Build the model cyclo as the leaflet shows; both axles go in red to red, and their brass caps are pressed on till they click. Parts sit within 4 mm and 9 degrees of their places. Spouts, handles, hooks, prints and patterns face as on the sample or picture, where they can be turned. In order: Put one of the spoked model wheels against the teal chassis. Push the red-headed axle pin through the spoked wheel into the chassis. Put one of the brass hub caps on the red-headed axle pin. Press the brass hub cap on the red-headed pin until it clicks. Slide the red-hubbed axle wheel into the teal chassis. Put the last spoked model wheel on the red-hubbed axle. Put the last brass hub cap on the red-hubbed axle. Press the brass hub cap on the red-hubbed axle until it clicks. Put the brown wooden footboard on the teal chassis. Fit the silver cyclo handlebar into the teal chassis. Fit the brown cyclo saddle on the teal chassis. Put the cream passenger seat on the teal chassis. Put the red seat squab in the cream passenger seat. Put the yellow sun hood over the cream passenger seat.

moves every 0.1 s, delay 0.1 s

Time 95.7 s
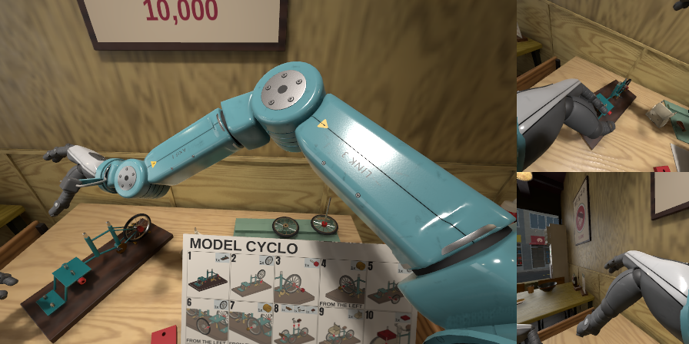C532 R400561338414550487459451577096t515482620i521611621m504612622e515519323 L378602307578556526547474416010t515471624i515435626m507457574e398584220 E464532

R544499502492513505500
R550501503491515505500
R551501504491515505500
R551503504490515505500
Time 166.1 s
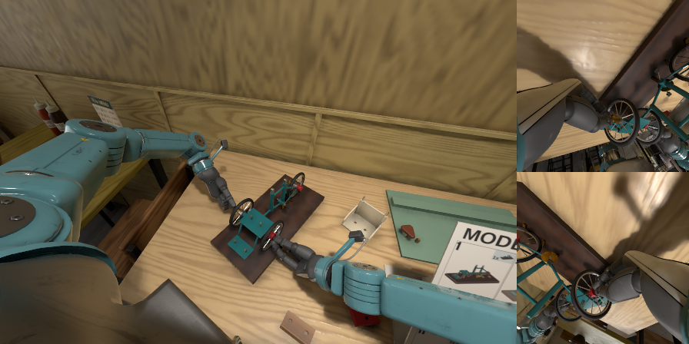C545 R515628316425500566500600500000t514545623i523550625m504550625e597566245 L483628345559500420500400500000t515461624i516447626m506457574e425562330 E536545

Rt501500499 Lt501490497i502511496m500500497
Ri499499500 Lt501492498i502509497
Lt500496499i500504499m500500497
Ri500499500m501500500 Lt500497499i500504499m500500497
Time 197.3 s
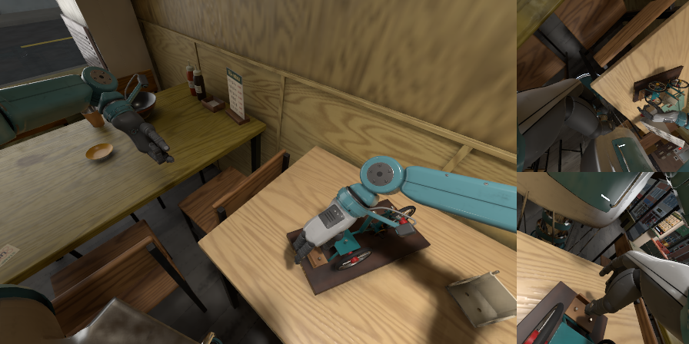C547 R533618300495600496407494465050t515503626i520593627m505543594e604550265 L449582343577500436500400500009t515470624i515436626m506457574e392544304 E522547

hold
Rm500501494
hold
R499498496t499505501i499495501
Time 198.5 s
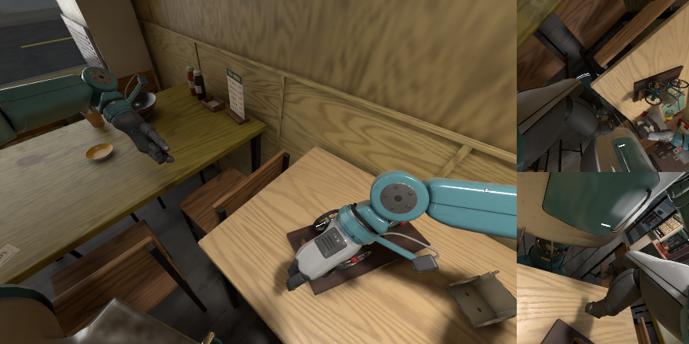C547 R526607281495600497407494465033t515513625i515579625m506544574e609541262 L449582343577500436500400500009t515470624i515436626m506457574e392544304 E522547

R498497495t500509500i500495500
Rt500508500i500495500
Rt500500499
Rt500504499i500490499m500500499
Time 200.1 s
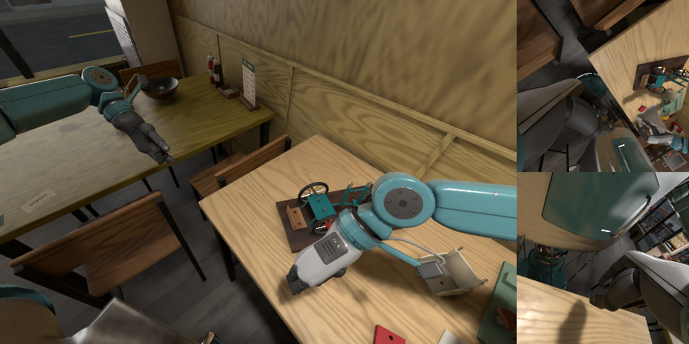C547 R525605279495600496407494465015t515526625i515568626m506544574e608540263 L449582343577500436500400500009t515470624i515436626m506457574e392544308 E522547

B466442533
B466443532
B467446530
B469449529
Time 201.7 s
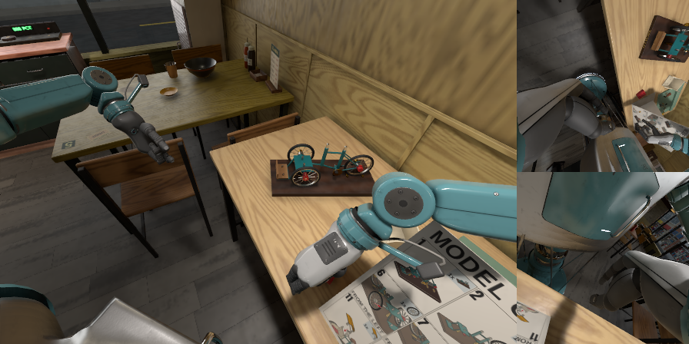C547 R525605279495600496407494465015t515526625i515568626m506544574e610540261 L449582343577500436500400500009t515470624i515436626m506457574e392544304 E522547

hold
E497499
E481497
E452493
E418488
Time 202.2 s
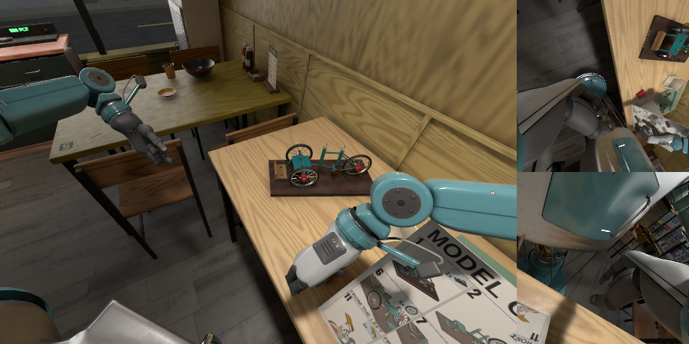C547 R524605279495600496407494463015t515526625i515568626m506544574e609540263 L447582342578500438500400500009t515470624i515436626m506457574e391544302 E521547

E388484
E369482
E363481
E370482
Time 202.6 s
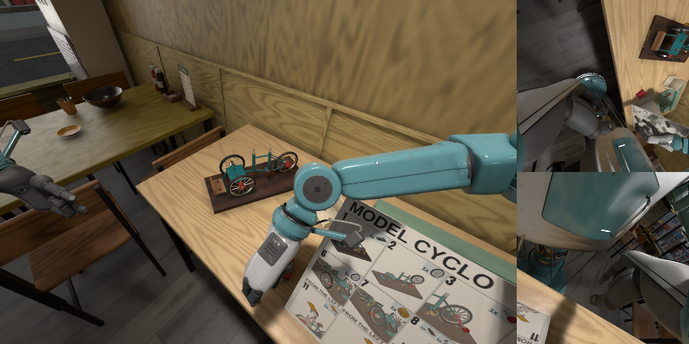C543 R501607283497600494431494428015t515526625i515568626m506544574e586541303 L406583308597500476500400500009t515470624i515436626m506457574e371545249 E496543

E391485
E424489
hold
hold
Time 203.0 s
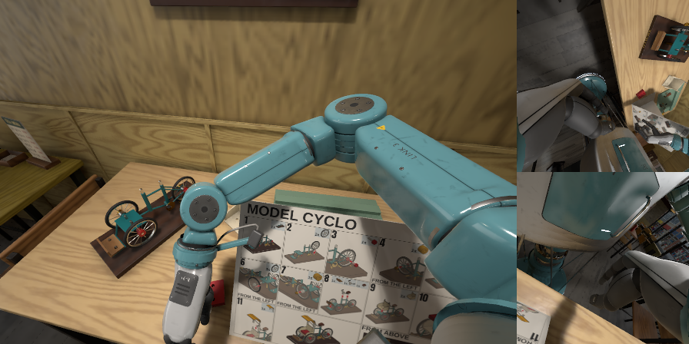C539 R475608275500600493474494404015t515526625i515568626m506544574e539543334 L380585251597500526500400500009t515470624i515436626m506457574e378547182 E468539

hold
hold
hold
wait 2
R504493504500499500500
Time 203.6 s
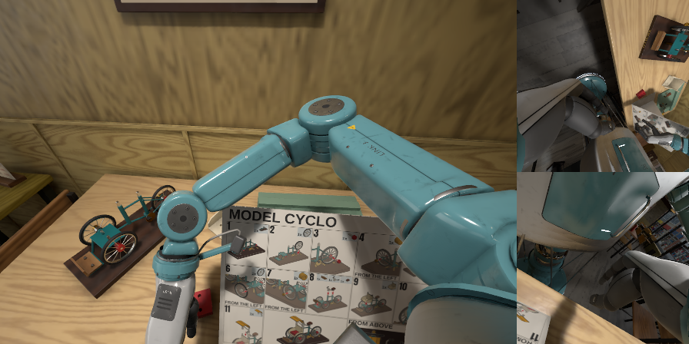C539 R473608273501600493480494402015t515526625i515568626m506544574e533543336 L378585243595500532500400500009t515470624i515436626m506457574e381547174 E464539

R510484510499497500500
R516473517498495501500
R521466522497494501500
R524462527497493500500e533485504
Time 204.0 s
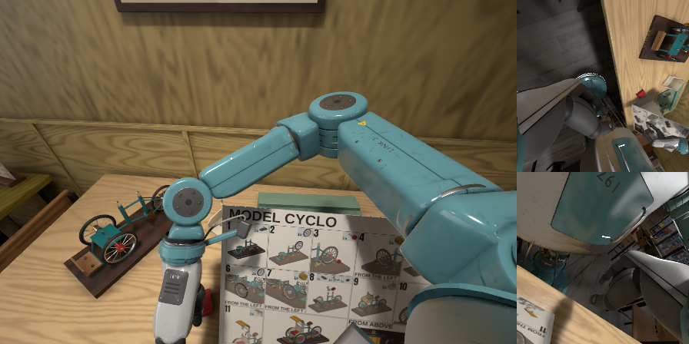C539 R476602277500600492484492402015t515526625i515568626m506544574e539541337 L378585243595500532500400500009t515470624i515436626m506457574e381547174 E464539

R526461529498492500500e532485502
R526462531498491501500e530486500
R526463533498490501500
R525466536498489501500
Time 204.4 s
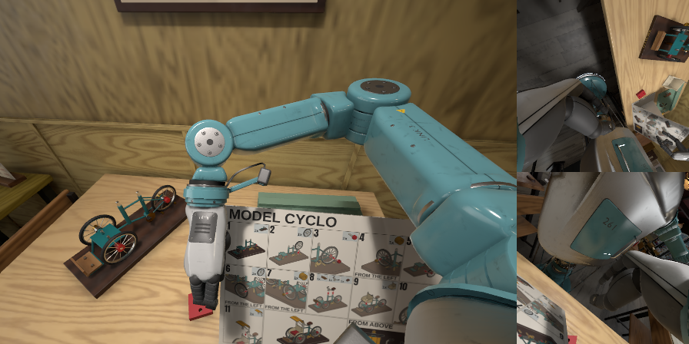C539 R487586289499599489495489401015t515526625i515568626m506544574e553535338 L378585243595500532500400500009t515470624i515436626m506457574e381547174 E464539

R526469538498488500500
R527474542498487501500e514494498
R527480544499486501500e511494498
R527489546500484502500e506498499
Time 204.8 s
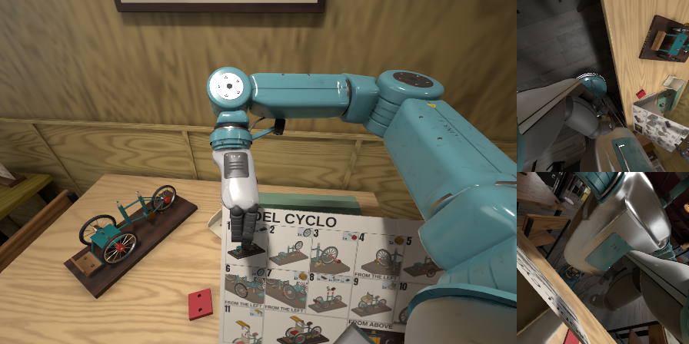C538 R498572305499599485512485402015t515526625i515568626m506544574e561532337 L378585243595500532500400500009t515470624i515436626m506457574e381547174 E464539

R526498547501482502500e504500499
R526512546502481502500e502504500
R524523543503480502500e500500500
R523534537503481501500e500499500
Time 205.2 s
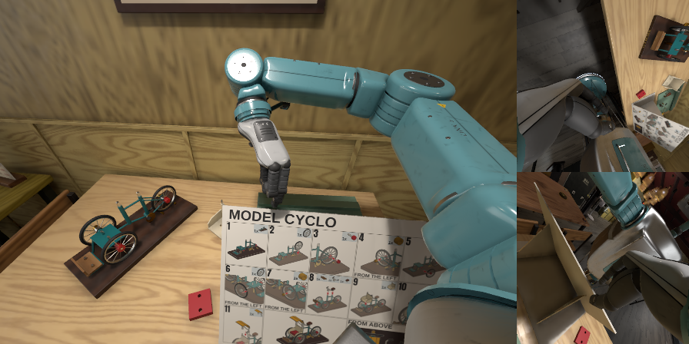C538 R509571325499599485537487408015t515526625i515568626m506544574e564533337 L378585243595500532500400500009t515470624i515436626m506457574e381547175 E464539

R522540532504482501500e501500500
R521546526504484501500e502503500
R520548521505485501500e504508500
R520549516505485501500e505512500
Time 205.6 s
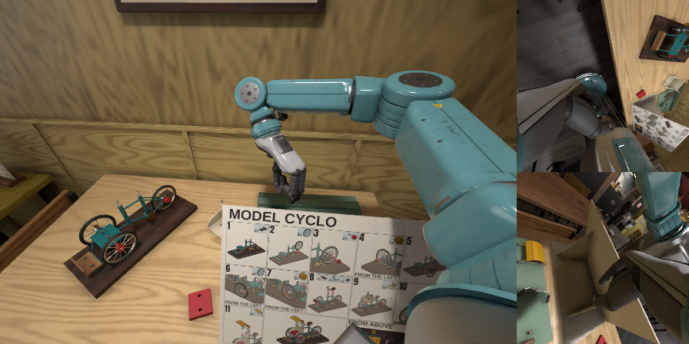C539 R519587338500599489560491420015t515526625i515568626m506544574e565533336 L378585243595500532500400500009t515470624i515436626m506457574e381547174 E464539

R520551512504486501500e505515500
R520551509504488500500
R520551506504488500500
R519549503504489501500
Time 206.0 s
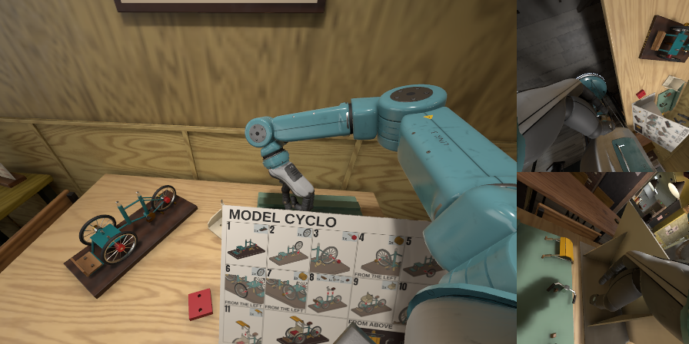C539 R527609344500600494574496433015t515526625i515568626m506544574e567540336 L378585243595500532500400500009t515470624i515436626m506457574e381547174 E464539

R518545501504491501500
R514534501503493500500
R509522500502495500500
R504510500
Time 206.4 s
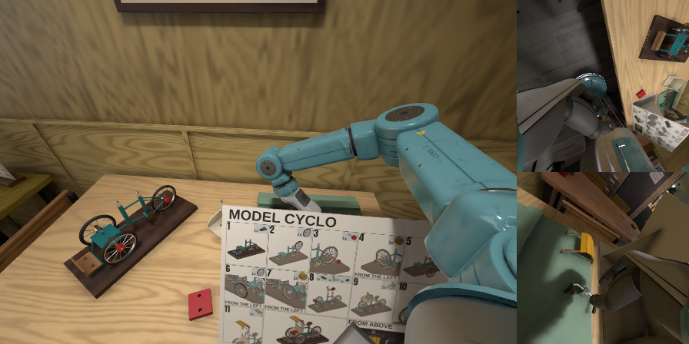C539 R535627345500600499583499444015t515526625i515568626m506544574e569547336 L378585243595500532500400500009t515470624i515436626m506457574e381547175 E464539

hold
R500500500
hold
R500501500
R501508500e496500501
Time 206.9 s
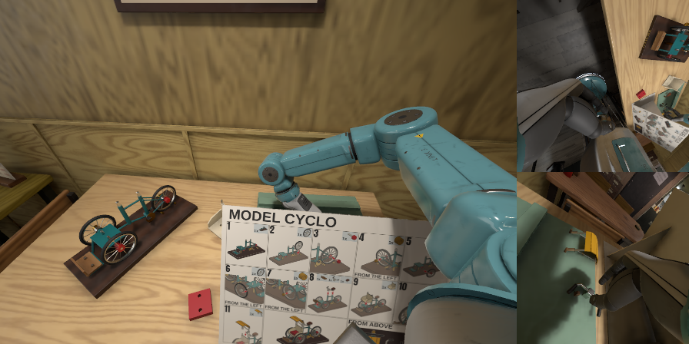C539 R536630345500600500584500446015t515526625i515568626m506544574e570548336 L378585243595500532500400500009t515470624i515436626m506457574e381547175 E464539

R501516499
R501518500501500500500
R501517500
R500510500
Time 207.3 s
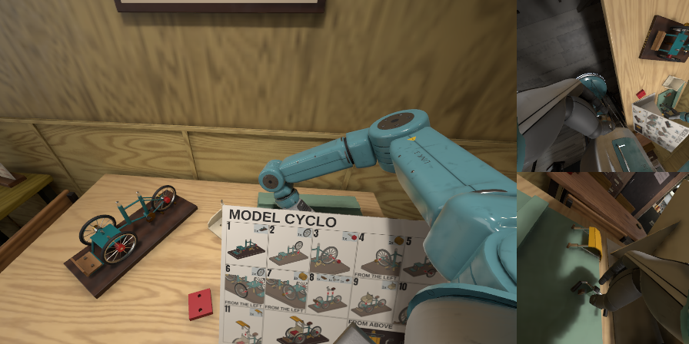C539 R536636345500600500584500446015t515526625i515568626m506544574e568550336 L378585243595500532500400500009t515470624i515436626m506457574e381547175 E464539

hold
R500500500
Rt500504500i500496500
Rt500506500i500494500
Rt500506500
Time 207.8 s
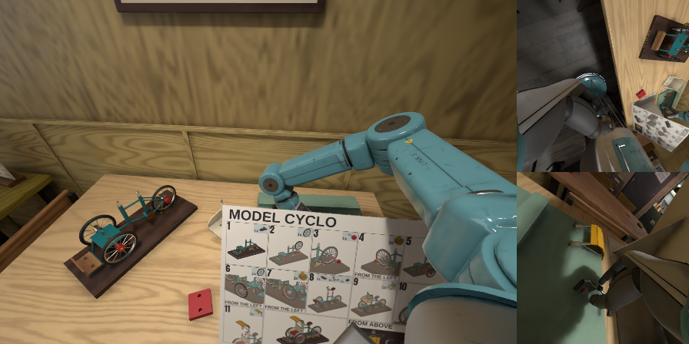C539 R536638345500600501584500446014t515527625i515567626m506544574e567551336 L378585243595500532500400500009t515470624i515436626m506457574e381547175 E464539

Rt500506500i501494500
Rt500505500i501494500
Rt500505500i501494500
Rt500502499i500498499
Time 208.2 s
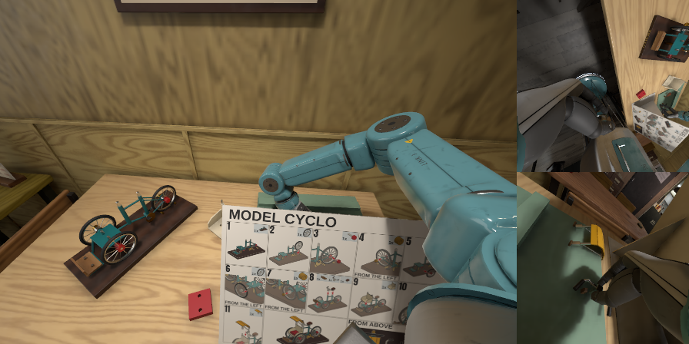C539 R536638345500600501584500446004t515533625i516560626m506544574e567551336 L378585243595500532500400500009t515470624i515436626m506457574e381547175 E464539

Rt501510496i502490496m500500498
Rt502519493i503482493m500500497
Rt502524490i504477490
R500499500t502523491m500500497
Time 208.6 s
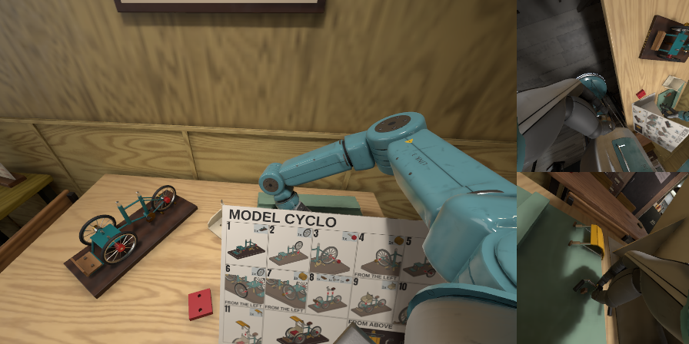C539 R536638345500600501584500446001t516535624i516558625m506544573e567551336 L378585243595500532500400500009t515470624i515436626m506457574e381547175 E464539

R500492500m500500497
R500484500m500500497
R500481500m500500497
R500483500
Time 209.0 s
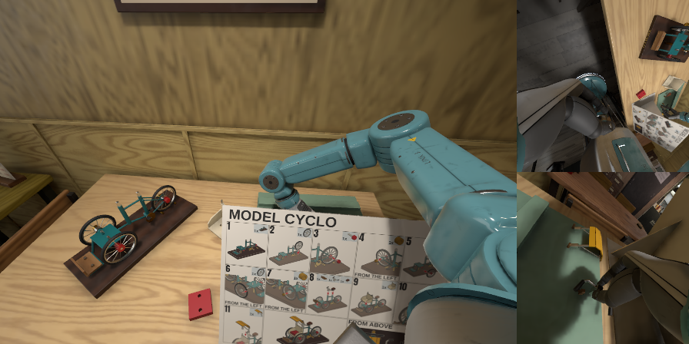C539 R536635345500600501584500446000t515535624i516558625m506544569e569549336 L378585243595500532500400500009t515470624i515436626m506457574e381547175 E464539

R500489500t503523491m500500497
hold
R500500500m500500497
hold
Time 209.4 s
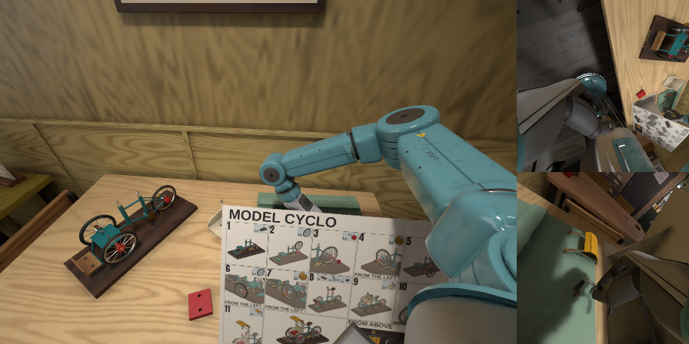C539 R536630345500600501584501446000t515536624i516558625m506544566e570547335 L378585243595500532500400500009t515470624i515436626m506457574e381547175 E464539

Rm500500497
hold
R498499500500501500500
R495497500500504500500
R490494501500508500500
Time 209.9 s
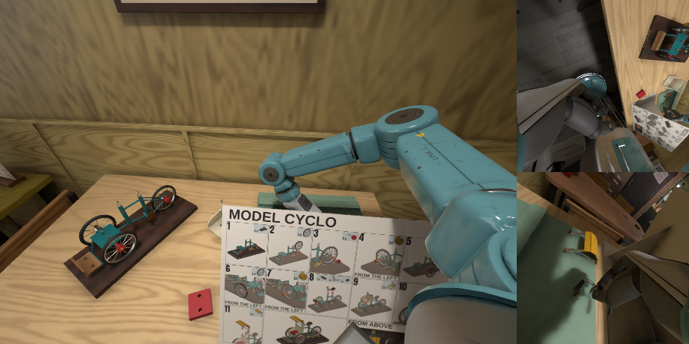C539 R536630345500600501583500445000t515536624i516558625m506544563e570547336 L378585243595500532500400500009t515470624i515436626m506457574e381547175 E464539

R484492501499512500500
R480490502499515500500
R479489502500517500500
R478488502500518500500e487496503
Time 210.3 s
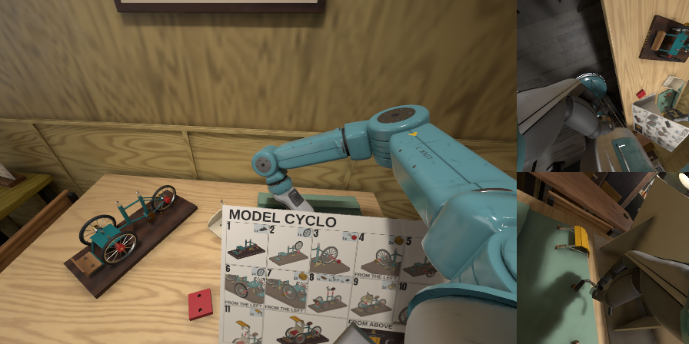C539 R529626346500600500572500430000t515536624i516558625m506544563e566547336 L378585243595500532500400500009t515470624i515436626m506457574e381547175 E464539

R478488501500518500500
R478488501500517500500
R478489502499517500500
R478489502499517500500
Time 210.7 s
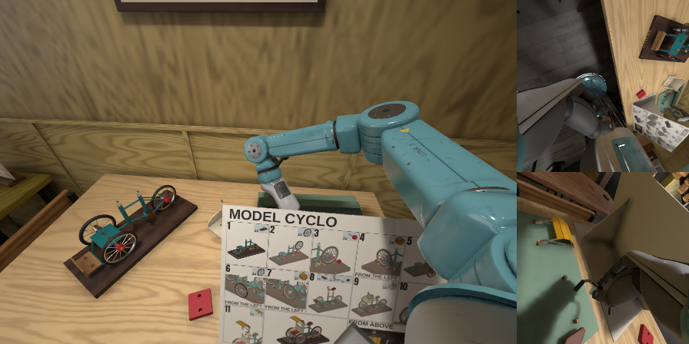C539 R520621346500600500551500414000t515536624i516558625m506544563e561546337 L378585243595500532500400500009t515470624i515436626m506457574e381547174 E464539

R479489502500518500500
R479488501500517500500
R480489501500516500500
R484492501500513500500
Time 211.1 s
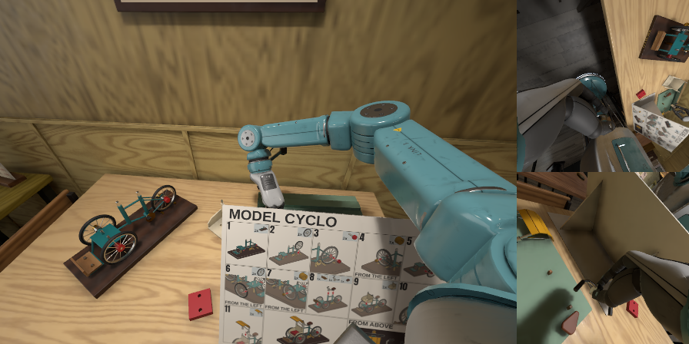C539 R510616347500600499528499404000t515536624i516558625m506544563e557546338 L378585243595500532500400500009t515470624i515436626m506457574e381547174 E464539

R489495501500509500500e496496500
R494496501500505501500
R497498501
hold
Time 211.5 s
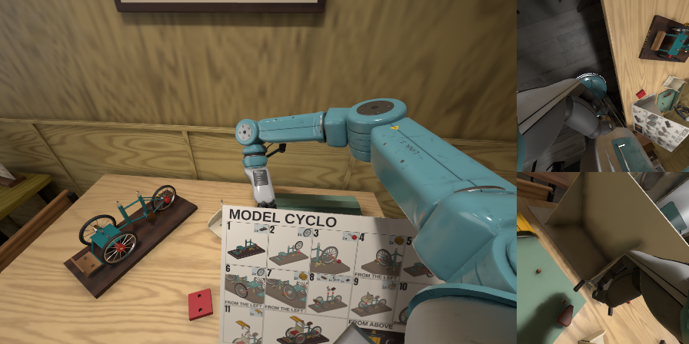C539 R506614347500600499516499401000t515536624i516558625m506544563e555545338 L378585243595500532500400500009t515470624i515436626m506457574e381547174 E464539

hold
hold
B502503500
B508509502
Rt504523491m500501500 B517518504
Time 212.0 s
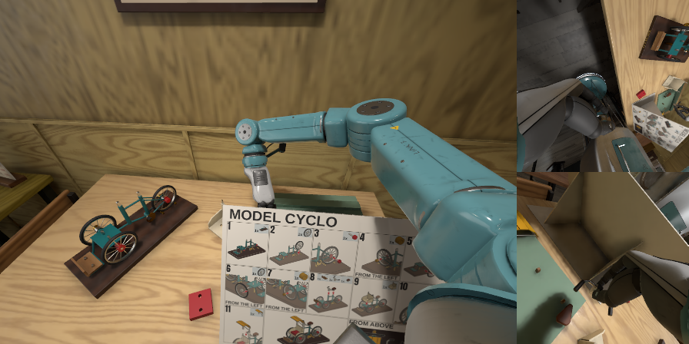C539 R506614347499600499516499401000t515536624i516558625m506544563e555545338 L378585243595500532500400500009t515470624i515436626m506457574e381547174 E464539

B526527507
B533535508
B538541509
B541544510
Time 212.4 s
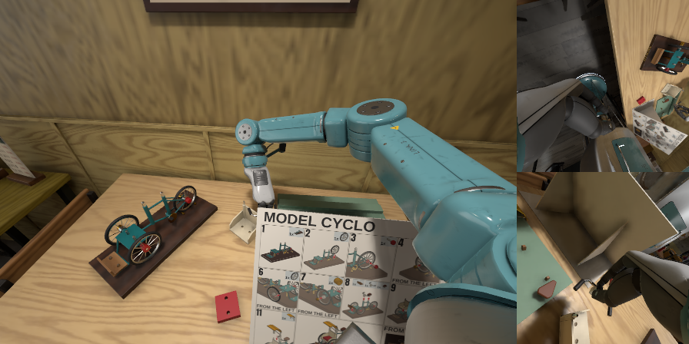C539 R506614347500600499517499401001t516536624i516558625m506545563e559545337 L378585243595500532500400500009t515470624i515436626m506457574e384547174 E464539

B542545511
R500500500 B541544510
B538541509
B533536508
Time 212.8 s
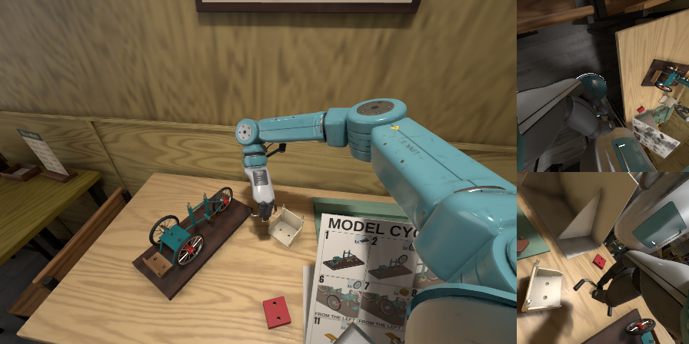C539 R506614347500600499517499401001t516536624i516558625m506545563e559545337 L378585243595500532500400500009t515470624i515436626m506457574e384547174 E464539

B527529507
B519521505
B510511503
hold
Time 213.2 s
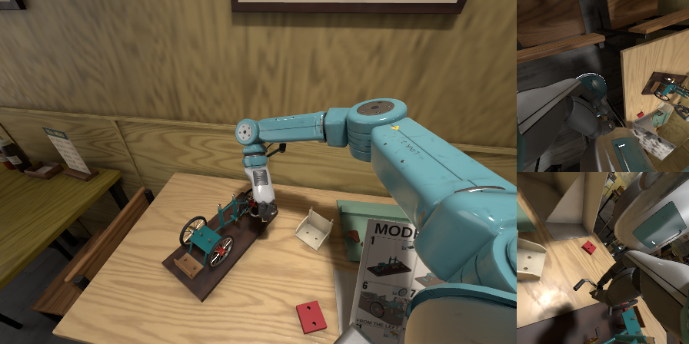C539 R506614347500600499517499401001t516536624i516558625m506545563e557545338 L379585243595499531499400500009t515470624i515436626m506457574e382547174 E464539

hold
hold
hold
hold
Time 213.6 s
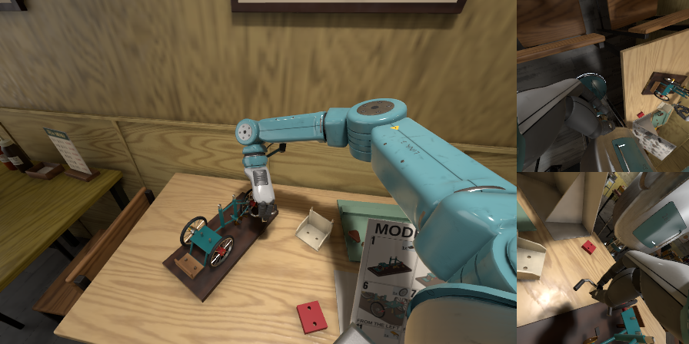C539 R506614347500600499517499401001t516536624i516558625m506545563e555545338 L378585243595500532500400500009t515470624i515436626m506457574e381547174 E464539

hold
hold
R496497500500503500500
R492492501500506500500
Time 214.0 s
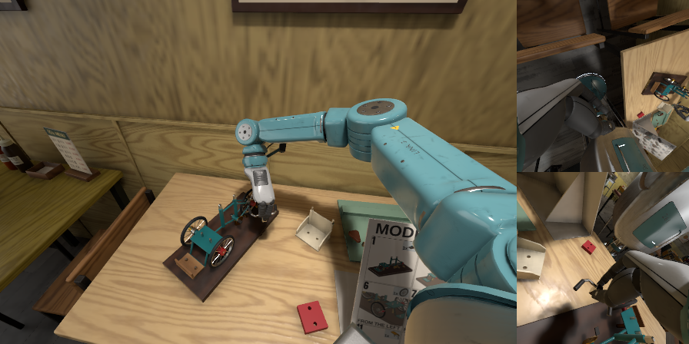C539 R506614347500600499516499401001t516536624i516558625m506545563e555545338 L378585243595500532500400500009t515470624i515436626m506457574e381547174 E464539

R487487501500510500500
R483484501500514500500
R480483501499516500500
R479484502499517500500
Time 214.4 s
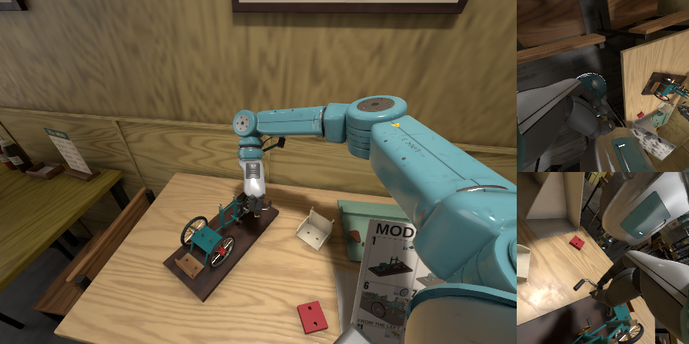C539 R500608348500600499499499400001t516536624i516558625m506545563e554543338 L378585243595500532500400500009t515470624i515436626m506457574e381547174 E464539

R478485502500518500500
R478486502500518500500
R478488502500517501500e496493500
R478490502500517501500e496493500
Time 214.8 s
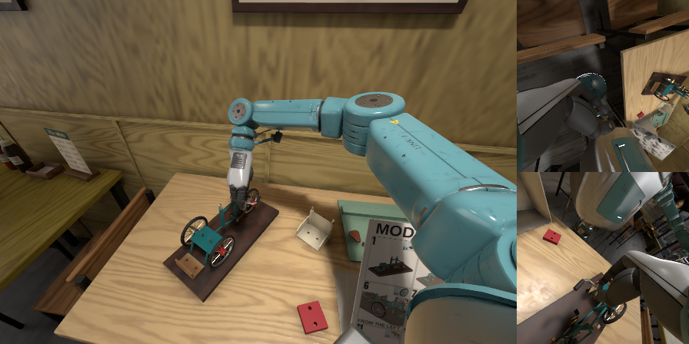C539 R491602349500600499474499404001t516536624i516558625m506545563e552542338 L378585243595500532500400500009t515470624i515436626m506457574e381547174 E464539

R478492502499518500500
R479494501499518500500
R480496501500516500500
R482496502500514501500
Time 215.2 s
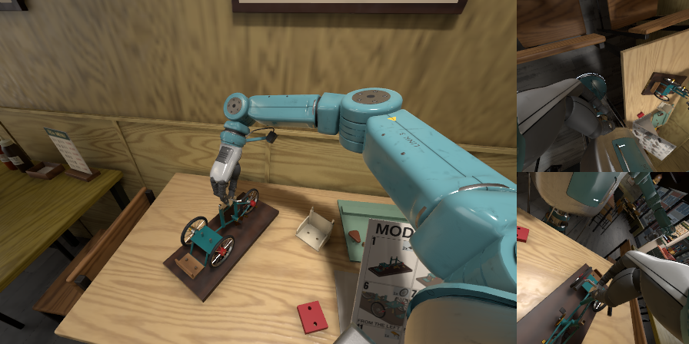C539 R481599349499600498450498414001t516536624i516558625m506545563e550540338 L378585243595500532500400500009t515470624i515436626m506457574e381547175 E464539

R486498502500511501500
R491499501500507500500
R496500500500504500500
hold
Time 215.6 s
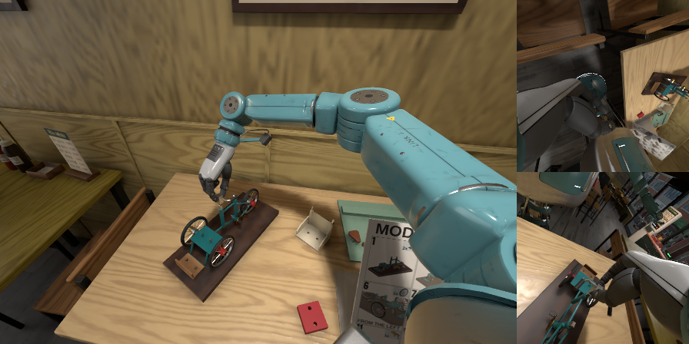C539 R476598350499600498438498421001t516536624i516558625m506545563e549540338 L378585243595500532500400500009t515470624i515436626m506457574e381547175 E464539

hold
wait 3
R501500500
hold
hold
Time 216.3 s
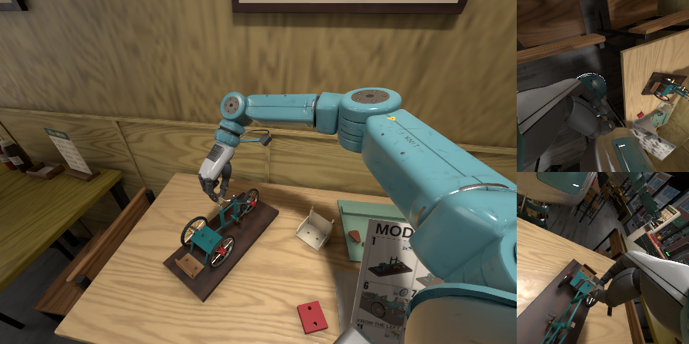C539 R476598350498600498437497422001t516536624i516558625m506545563e550540338 L378585243595500532500400500009t515470624i515436626m506457574e381547175 E464539

hold
R500503500501498500500
R499505499501496499500
R499506499
R499506500
